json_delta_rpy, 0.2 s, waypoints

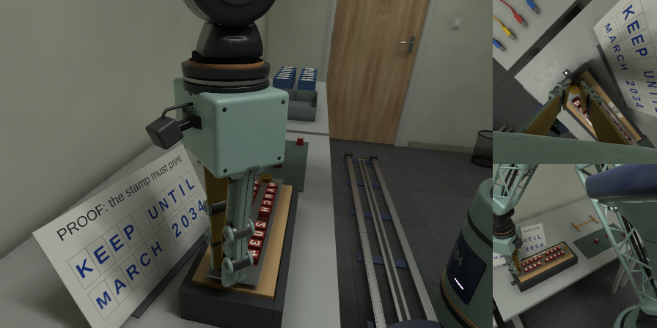R 599 309 107, -1 0 -100, 67 -74 -1, 24. Base. Camera 512 624 413, 18 -88 -43, -98 -21 3

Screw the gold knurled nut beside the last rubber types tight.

{"arm": {"position": {"x": 2.6, "y": -3.1, "z": 0.0}, "rotation": {"roll": -0.4, "pitch": -0.4, "yaw": -20.3}, "grip": 0.11}, "base": {"forward": 0.0, "left": 0.1, "turn_left": 0.0}}
